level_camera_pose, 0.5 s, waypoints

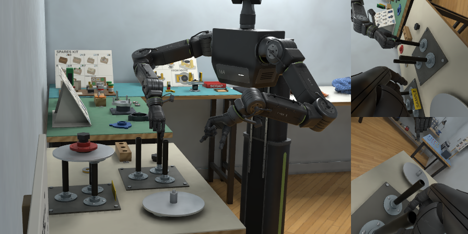R -49 494 1905, 0 100 0, 21 0 -98, 14, tips 11 20 104, 16 56 106, 5 37 59, -8 35 52, -18 34 47. L 131 448 1637, -46 82 -35, 60 0 -80, 61, tips 13 11 103, 13 -89 104, 5 -37 63, -8 -34 56, -18 -33 50. Base. Camera 649, 0 21 98, 100 -2 0
R488623726500600500521500402014t500500500i500500500m500500500r500500500l500500500 L533612659454582465560500420061t500500500i500500500m500500500r500500500l500500500 B500500500

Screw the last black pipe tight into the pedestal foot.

R488623726500600500521500402000t497516499i505483497m500500499l500500499 L533612660454582465560500420061r499500500
